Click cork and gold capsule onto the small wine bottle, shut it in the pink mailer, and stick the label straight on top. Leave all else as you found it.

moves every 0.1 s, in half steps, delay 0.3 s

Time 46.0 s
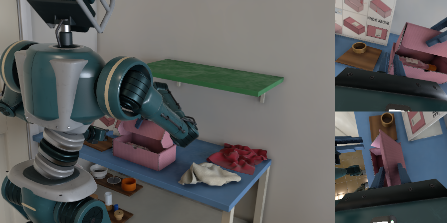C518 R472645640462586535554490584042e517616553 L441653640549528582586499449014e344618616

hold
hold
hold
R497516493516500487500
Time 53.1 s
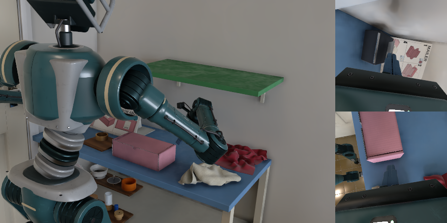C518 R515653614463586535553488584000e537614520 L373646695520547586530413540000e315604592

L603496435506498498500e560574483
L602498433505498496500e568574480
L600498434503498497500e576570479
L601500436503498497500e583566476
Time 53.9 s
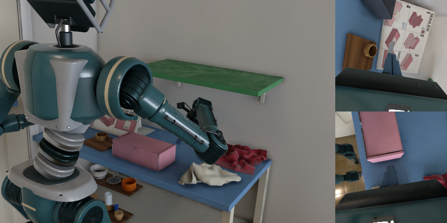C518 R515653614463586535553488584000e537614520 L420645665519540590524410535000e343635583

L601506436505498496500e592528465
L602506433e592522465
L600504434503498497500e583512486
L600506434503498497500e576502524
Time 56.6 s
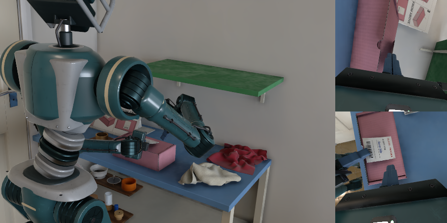C518 R491655634460587530553495585000e525617543 L478658625517529594516405526000e395642585

R500538500
R504526498 L502500499500500500513
R502518499 L502496499
L498492496
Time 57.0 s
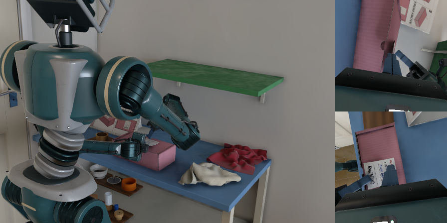C518 R483661640459586529553496585000e518618549 L478659625517529594516405526000e395642585

L489492483
R501514497 L475494472e480506498
R498500496 L459490485e460510493
R496486491 L441484510500500500511e439510495
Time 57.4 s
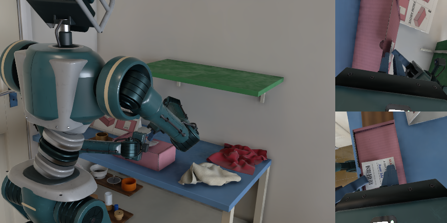C518 R483661640459586530553496585000e518618549 L477658624517529594516405526013e394642584

R485486474 L424474536e422502516
R475498463 L413468556500500500528e413492537
R481520471 L413472567e414486543
R495530489 L416474573500498500527e416478542
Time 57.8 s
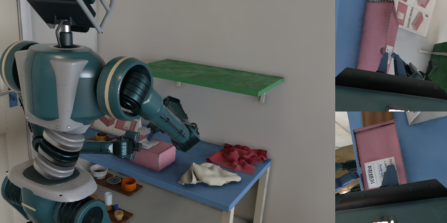C518 R483659638459586530553496585000e519619547 L467655623517529594516405526024e382643585

R500520500 L424480571e422474535
R500516500 L431486564e429480511
R498502496 L458494539e456492495
R494486492 Le487500495
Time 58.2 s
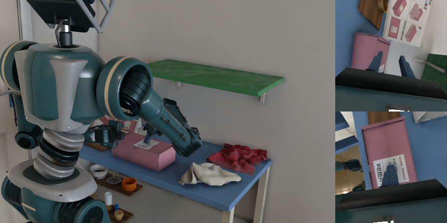C518 R480661633459586530553496585000e520621544 L449648638517529594516405526055e363639594

R484486477 L501498502
R475496463
R481518471
R493530490
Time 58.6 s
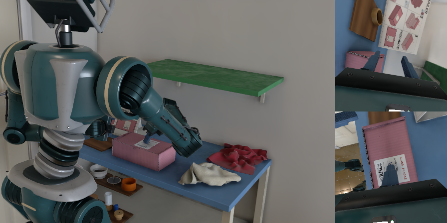C518 R479659632459586530553496585000e520621543 L441647644517529594516405527060e357638593

R500522500
R500516500
R499502498
R500482494497500499540
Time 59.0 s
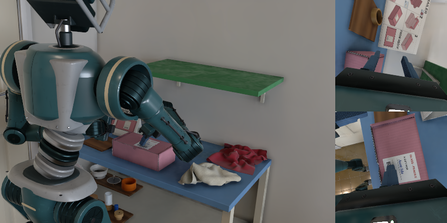C518 R476661627459586530553496585000e520623539 L441647644517529594516405526060e357638593

R512452482497500499540
R528430469500500500540
R545434453500500500540
R557444435500500500540
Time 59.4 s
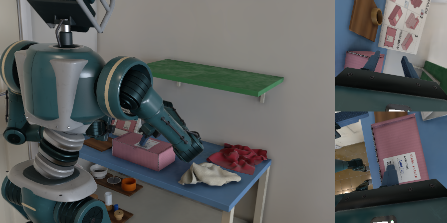C518 R477657625459587529553497585011e522622539 L441647645516529594516405526060e357638593

R562458420498500501540
R563468413498500501532
R557478419
R549484436500498500500
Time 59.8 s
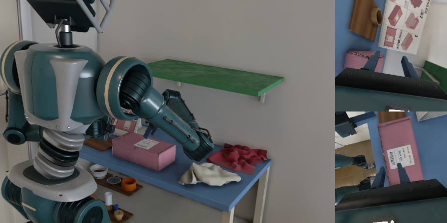C518 R488644612460587529554496584047e533618527 L441647645517529594516405526060e357638593

R531492461
hold
hold
hold
